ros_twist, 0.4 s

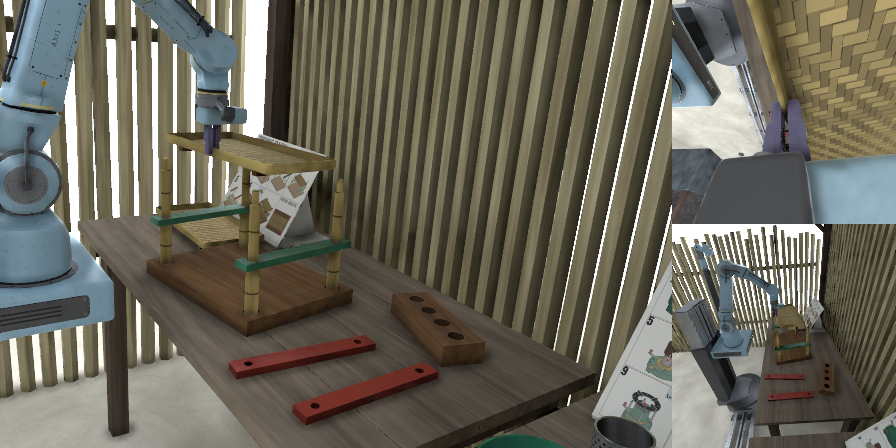R 435 51 1081, -1 0 -100, 99 15 -1, 4. Base. Camera -94 -1151 1308, 56 78 -28, 82 -57 8

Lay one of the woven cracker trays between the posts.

twist: {linear: {x: 0.005, y: -0.021, z: -0.014}, angular: {x: -0.01, y: 0.00, z: 0.02}}
gripper: {position: 0.000}
cmd_vel: {linear: {x: 0.000, y: 0.000}, angular: {z: 0.000}}
